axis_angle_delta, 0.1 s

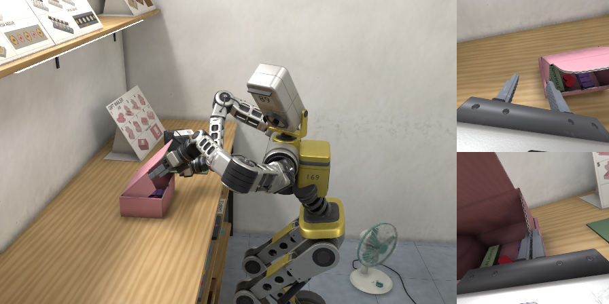R 522 1 104, 98 6 -18, 5 -100 -4, 2. L 463 251 193, 77 4 -64, -18 -94 -28, 56. Base. Camera -35 1635 863, 16 -91 -37, -98 -18 0

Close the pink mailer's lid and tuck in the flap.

right position: 0.0 0.0 0.0; rotation: 0.73 -0.60 -0.34 0.3; gripper: 0.0
left position: 1.0 -0.3 2.3; rotation: 0.68 0.23 -0.70 21.5
base: 0.0 0.0 0.0
